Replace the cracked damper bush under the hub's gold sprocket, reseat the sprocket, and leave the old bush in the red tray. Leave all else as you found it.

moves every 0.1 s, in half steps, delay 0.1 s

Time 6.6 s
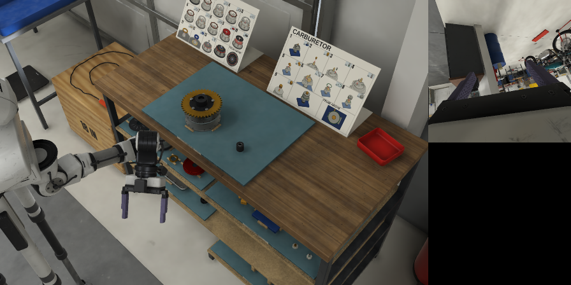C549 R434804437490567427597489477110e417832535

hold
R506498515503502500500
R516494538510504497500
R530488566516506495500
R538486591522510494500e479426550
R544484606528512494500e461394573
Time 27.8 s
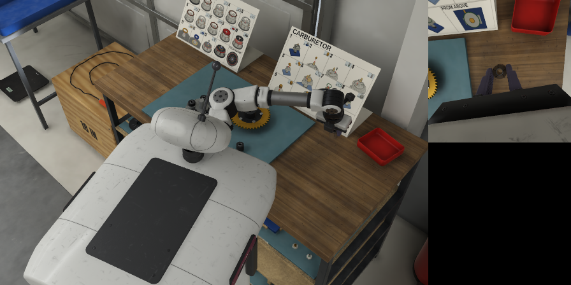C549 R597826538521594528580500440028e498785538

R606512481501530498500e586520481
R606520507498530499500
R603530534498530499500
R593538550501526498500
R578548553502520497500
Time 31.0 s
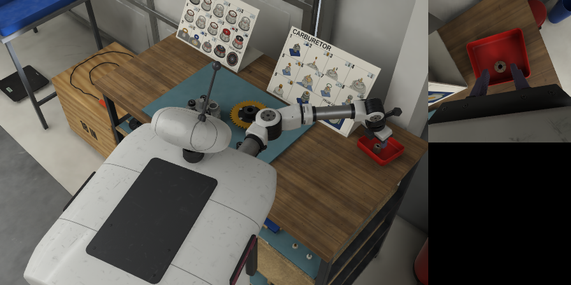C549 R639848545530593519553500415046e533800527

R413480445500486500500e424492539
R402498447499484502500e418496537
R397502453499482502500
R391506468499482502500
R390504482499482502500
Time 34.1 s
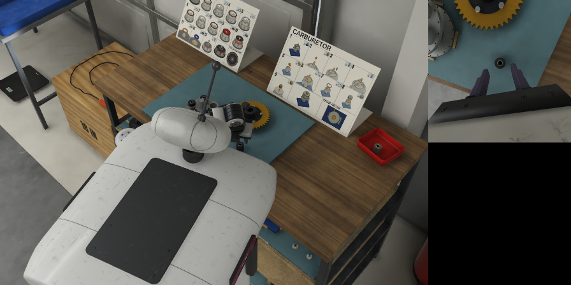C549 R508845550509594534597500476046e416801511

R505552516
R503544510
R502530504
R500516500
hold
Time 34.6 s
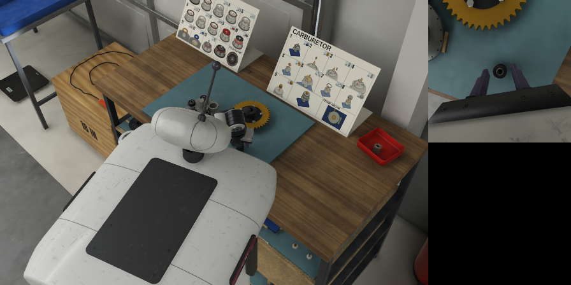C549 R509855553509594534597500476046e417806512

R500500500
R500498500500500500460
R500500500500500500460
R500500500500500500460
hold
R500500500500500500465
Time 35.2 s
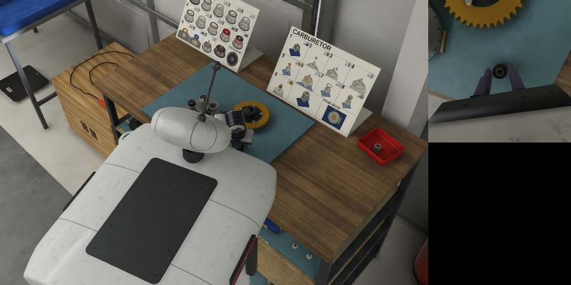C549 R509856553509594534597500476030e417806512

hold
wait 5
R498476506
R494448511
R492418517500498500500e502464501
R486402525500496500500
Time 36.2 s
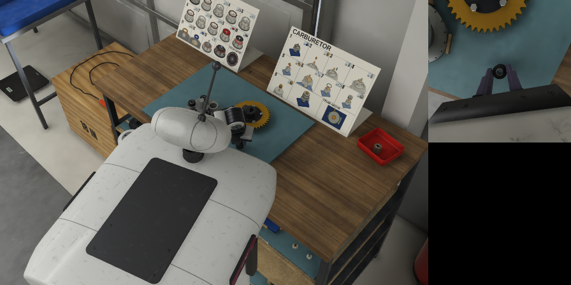C549 R509851555509594534597500476029e417803512

R479398540497490500500
R470410555496484499500
R460436570493474499500
R453462580490466500500
R452484584490462500500
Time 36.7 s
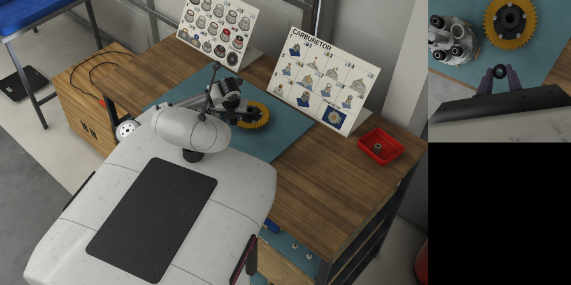C549 R502828566505595531599499488029e419792512

R452496581490460500500
R452500581491460498500
R452500581490462500500
R452502581490462500500e533498529
R457508578492464501500e537506531
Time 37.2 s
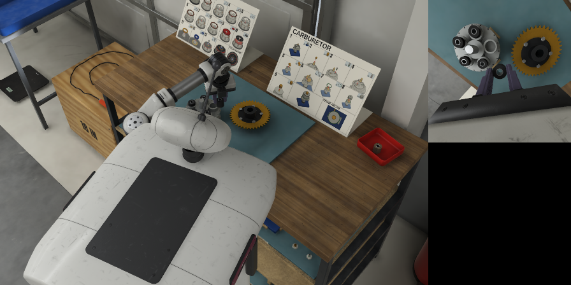C549 R489826588497598521597498523029e425788518

R471536553494474501500e521518519
R485560526497486500500
R493558509
R498540503
R501522498
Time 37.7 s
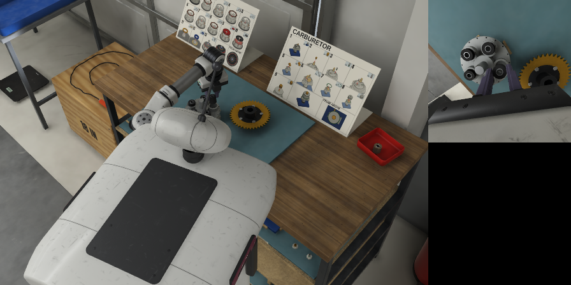C549 R482835599493599515591500542029e430793522

hold
R500500500
hold
hold
R500504500
R499508502
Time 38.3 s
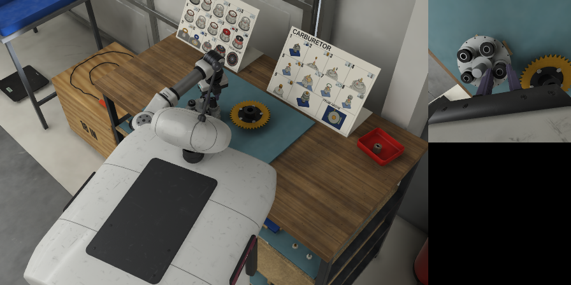C549 R482838599493599515591500541029e429794522

R499510504
R499506504
R500504503504500501500
R499506502508500503500
R500506500513500505500
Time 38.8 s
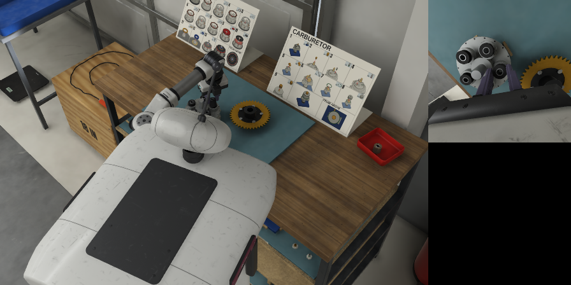C549 R482840600493598516591500541029e429795522

R501504498519500508500
R500504497521500509500
R500506497517500508500
R498504499509500505500
R500502500
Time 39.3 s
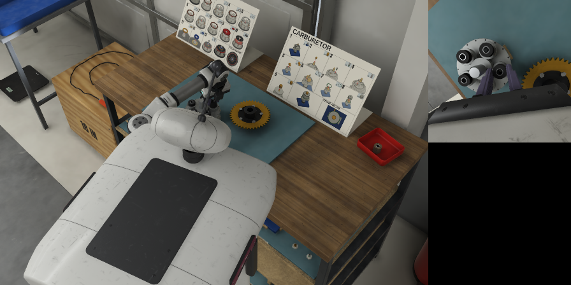C549 R483841599486594530591500541029e426794519

hold
hold
R500506500502500501500
R500514500
R500518500
R500516500500500500510
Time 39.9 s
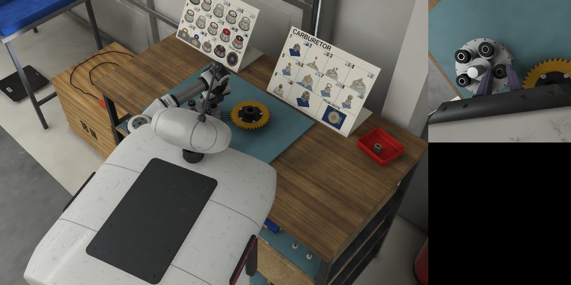C549 R483843599485594532591500541029e425794519

R500510500500500500509
hold
hold
R498504499500500500500
hold
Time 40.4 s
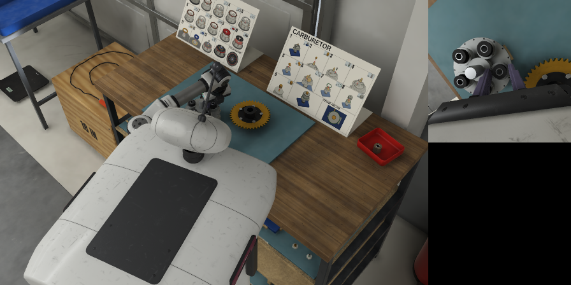C549 R483844599485594532591500541037e425795519

hold
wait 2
R498484499
R500462500
R500438500
R507430498500502500524
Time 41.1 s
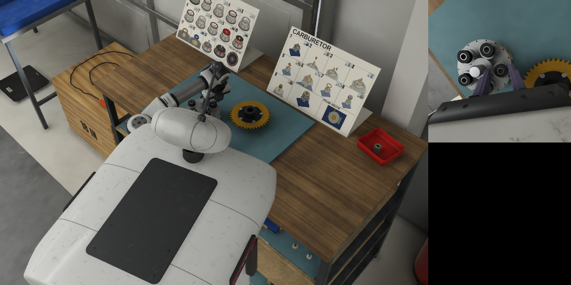C549 R483839599485594532591500541038e425793519

R533448490500514500500e511480506
R559474483500528500500e514494511
R577494476500534500500e518504516
R581502474500536500500
R585508475500536500500
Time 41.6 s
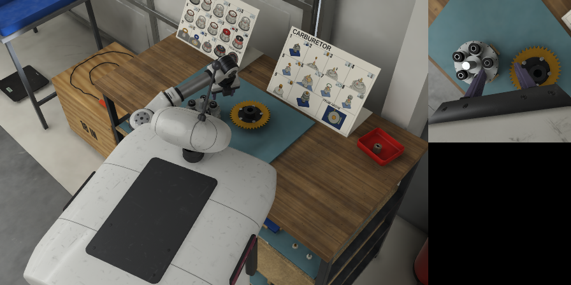C549 R495830595492593535597500523062e428789521

R585514475500536500500
R584516474500534500500
R575518475500530500500
R559514480500522500500
R541510486500514500500
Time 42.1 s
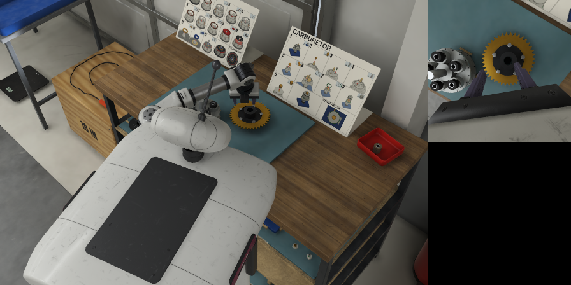C549 R516833589502593536600500493062e435791526

R519506495498508499500
R507502498
R500500500500500500500
hold
R500504503
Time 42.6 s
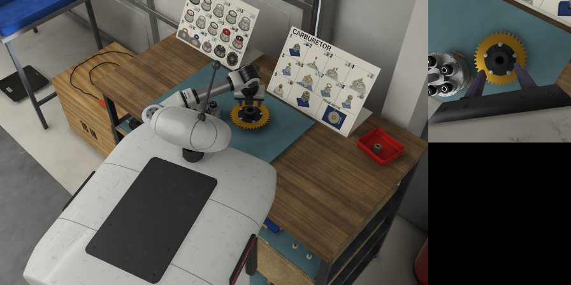C549 R520834587504594535599500488062e437791528

R501520511
R502540520
R503560525
R502570527e508542509
R501562518
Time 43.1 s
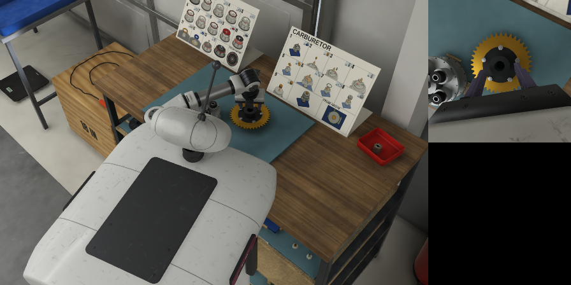C549 R521844592504594535599500488062e439795529

R500544510
R500520503
hold
hold
R500500500500500500460
R500500500500500500460
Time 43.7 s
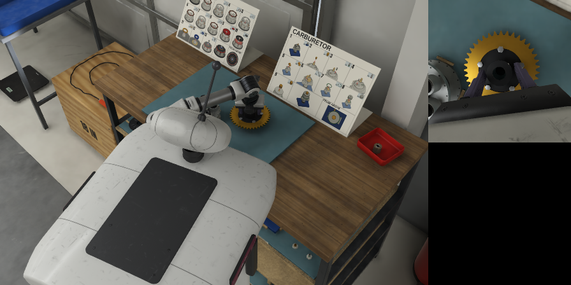C549 R521852594504594535599500488062e439801530

R500500500500500500460
R500500500500500500460
R500500500500500500490
R500500500500500500490
R500500500500500500490
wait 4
R500474500
R500446500
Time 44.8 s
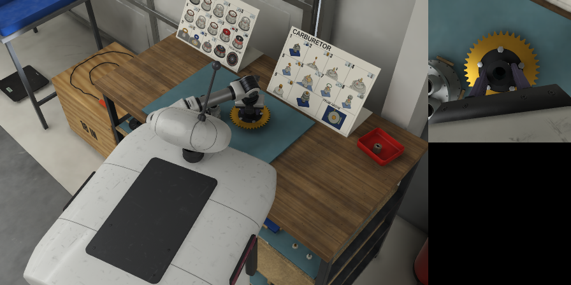C549 R521852593504594535599500488049e439801530

R496406502
R486378499503498500500
R464376500503496500500
R442394503501492498500e473460476
R414422506501490498500
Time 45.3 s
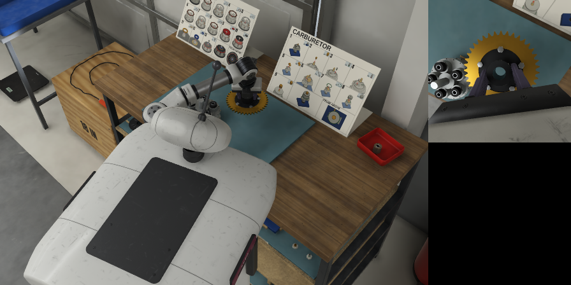C549 R516828594504594535599500490049e439789528

R394448509502488501500
R384470509502486501500
R384484509502486501500
R383490507500486500500
R387496508500486500500
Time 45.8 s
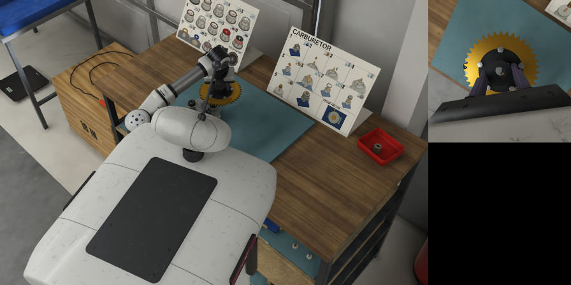C549 R488820596499594535600500501049e425786518

R412512505503490500500
R445532503502494501500
R476536499500496500500
R494528498
R500512497
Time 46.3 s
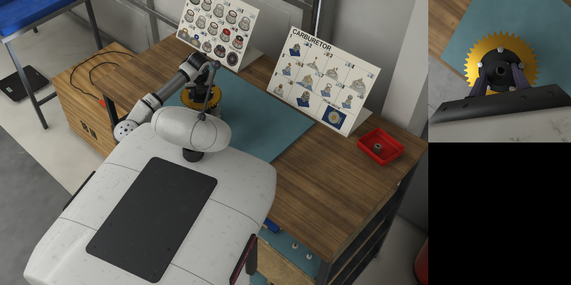C549 R471827598497594535600500508049e416790510

hold
hold
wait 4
R500490497
hold
hold
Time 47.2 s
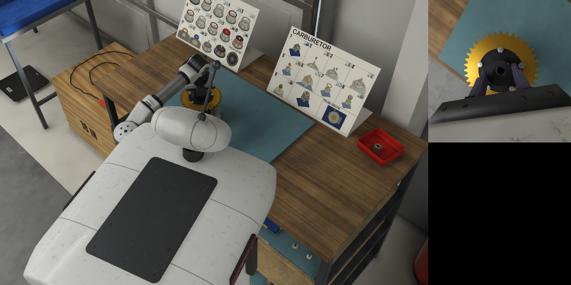C549 R471828598497594535600500508049e416792510

hold
R500504497
R500514497
R500522497e497522500
R501522498e497522500
R501522498e499518502
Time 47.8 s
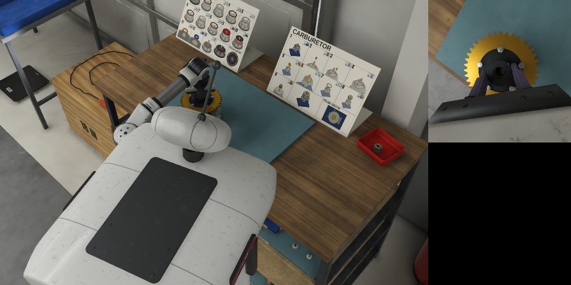C549 R471833597497594535600500509049e416794509

R500518497e497510498
R500508497e498506499
R500498497e500502500
Re500500500
hold
